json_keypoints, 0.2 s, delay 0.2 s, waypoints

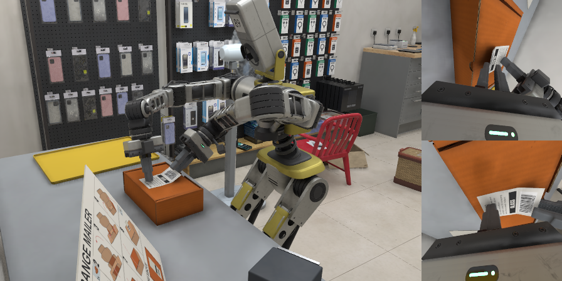R 547 95 90, -2 31 -95, -100 -7 -1, 0. L 456 96 103, 79 6 -62, 61 5 79, 13. Base. Camera 902 1125 602, -46 -82 -34, -88 48 1
{"right": {"points": [549.1, 57.5, 203.8, 557.0, 95.4, 89.8, 537.1, 93.9, 89.7]}, "left": {"points": [361.7, 89.0, 176.7, 466.1, 96.5, 115.9, 445.9, 95.0, 89.8]}, "base": [0.0, 0.0, 0.000]}

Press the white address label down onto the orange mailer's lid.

{"right": {"points": [550.9, 58.0, 206.1, 558.5, 95.1, 91.8, 538.5, 93.7, 91.7]}, "left": {"points": [333.8, 100.9, 195.2, 438.2, 109.7, 134.3, 417.9, 108.2, 108.3]}, "base": [0.1, 0.0, 0.000]}
